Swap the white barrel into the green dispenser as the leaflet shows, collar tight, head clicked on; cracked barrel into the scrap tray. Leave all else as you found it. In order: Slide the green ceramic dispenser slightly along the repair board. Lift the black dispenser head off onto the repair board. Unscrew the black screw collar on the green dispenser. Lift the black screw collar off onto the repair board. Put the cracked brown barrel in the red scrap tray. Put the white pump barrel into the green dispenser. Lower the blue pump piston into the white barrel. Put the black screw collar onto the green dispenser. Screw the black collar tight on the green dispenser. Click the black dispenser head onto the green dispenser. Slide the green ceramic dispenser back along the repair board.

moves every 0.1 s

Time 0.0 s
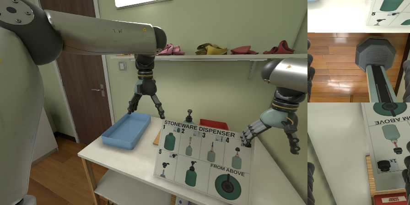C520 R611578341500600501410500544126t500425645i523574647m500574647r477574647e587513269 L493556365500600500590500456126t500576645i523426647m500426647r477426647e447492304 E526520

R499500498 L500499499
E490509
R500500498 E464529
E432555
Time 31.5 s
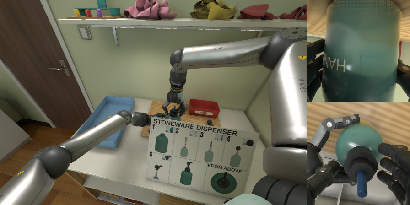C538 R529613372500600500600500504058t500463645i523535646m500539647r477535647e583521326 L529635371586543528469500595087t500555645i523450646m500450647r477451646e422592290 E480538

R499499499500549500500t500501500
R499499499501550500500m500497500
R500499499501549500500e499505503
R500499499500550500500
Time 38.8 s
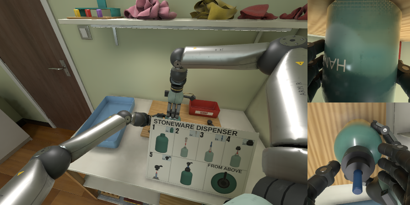C538 R529613372500600500466500406054t500464645i523535646m500535646r477536646e585525327 L529635371586543528469500595087t500555645i523450646m500450647r477451646e422592290 E480538

R500498499501550500500
R500498498501550499500e499501501
R501500498500549500500e497500501
R500499499500550500500e496497500
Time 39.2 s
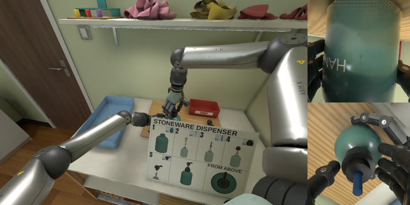C538 R529613372500600500415500447054t500464645i523535646m500535646r477536646e585524326 L529635371586543528469500595087t500555645i523450646m500450647r477451646e422592290 E480538

R499498498501550500500
R499499498501550500500e500504502
R500500498500546500500e497499501
R500499498500528500500
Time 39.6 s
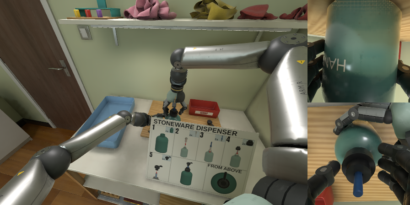C538 R529613372500600500403500522054t500464645i523535646m500535646r477536646e585523326 L529635371586543528469500595087t500555645i523450646m500450647r477451646e422592290 E480538

hold
hold
R499499499500500500500
hold
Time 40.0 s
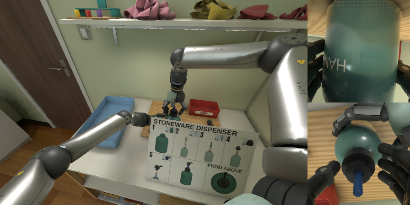C538 R529613372500600500403500526054t500464645i523535646m500535646r477536646e585523326 L529635372586543528469500595087t500555645i523450646m500450647r477451646e422592290 E480538

Rt500502500i500499500m500499500r500499500
R500499498500498500500t500505500i500495500m500495500r500495500
R500499498500497500500t500508500i500492500m500492500r500492500
Rt500511500i500489500m500489500r500489500
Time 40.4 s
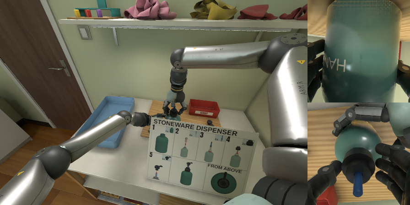C538 R529613372500600500403500523044t500468645i523530646m500530646r477530646e585523326 L529635371586543528469500595087t500555645i523450646m500450647r477451646e422592290 E480538

R499499499500496500500t500510500i500490500m500489500r500489500
R499498499500478500500t500507498i500499499m500498499r500499499e495495499
R499499499500458500500t500517494i500496498m500492497r500497498 Li500516500m500513499r500514500
R499499499500449500500t500528488i500492496m500486495r500493497
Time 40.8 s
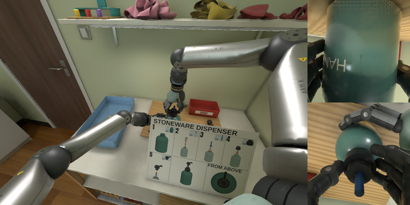C538 R530613372500600500402500482041t500472644i523523645m500530646r477524645e584521326 L529634372586543528469500595087t500555645i523450646m500450646r477451646e422592290 E480538

R498498499500446500500i500491497m500484496r500491498e493491499
R498498499500447500500t500527489i500490498m500478495r500489498
R497498499500447500500m500477494
R498498498500446500500t500526490i500493499r500489497e495499501
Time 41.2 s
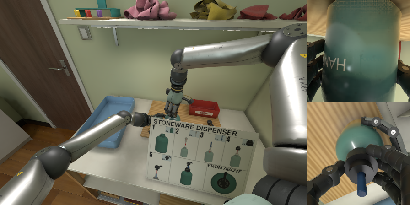C538 R529613372500600500445500416039t500474644i523519644m500531646r477522645e583518325 L529635371586542528469500595087t500555645i523450647m500450646r477451646e422592290 E480538

R498498498500447500500m500477494
R498498498500447500500e496501502
R498498498500447500500
R498498498500446500500
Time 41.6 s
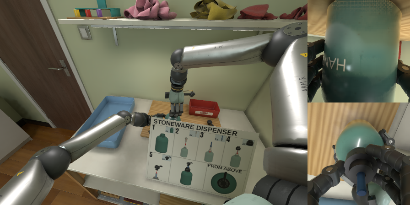C538 R529613372500600500521500402039t500474644i523518644m500531646r477522645e582518324 L529635371586542528469500595087t500555645i523450647m500450646r477451646e422592290 E480538

R498498497500447500500e497502502
R498498497500447500500
R498498497500446500500e497500501
R498498497500447500500e498502502
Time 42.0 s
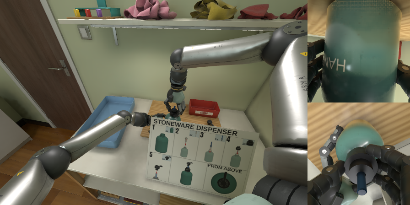C538 R529612372500600500585500448039t500474644i523519645m500531647r477522645e582517324 L529635371586543528469500595087t500555645i523450647m500450646r477451646e422592290 E480538

R499498497500447500500
R499498497500448500500e499503502
R499498497500447500500
R500498497499447500500
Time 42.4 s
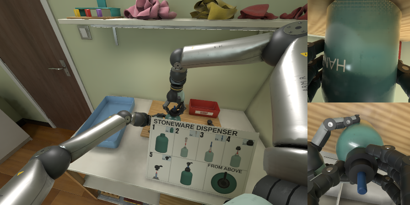C538 R529612372500600501597500524039t500474644i523519645m500531647r477522645e582517324 L529635371586543528469500595087t500555645i523450647m500450646r477451646e422592290 E480538

R500497498499450500500e498502502
R500497498500461500500
R500497498500476500500
R499496498500488500500
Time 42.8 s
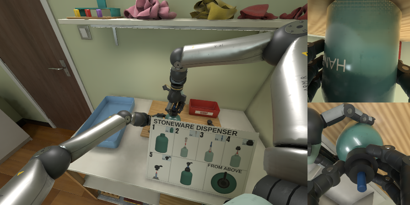C538 R529612372500600500575500566039t500474644i523519645m500531647r477522645e582517324 L529635371586543528469500595087t500555645i523450647m500450646r477451646e422592290 E480538

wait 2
R500499499
L500500499t500477500i500510500r500509500
Lt500483501i500506502m500508501r500502501
Lt500498504i500488501m500497503r500485501
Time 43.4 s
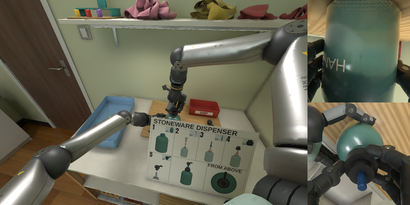C538 R529611372500600500573500568039t500474644i523519645m500531647r477522645e582517324 L529635372586542528469500595088t500555645i523449647m500450646r477450646e422592290 E480538

Lt500512502i500465494m500484502r500460492
Lt500518500i500458487m500480500r500454484
Lt500518498i500463483m500485499r500470488
Lt500510498i500480488m500490498r500485491
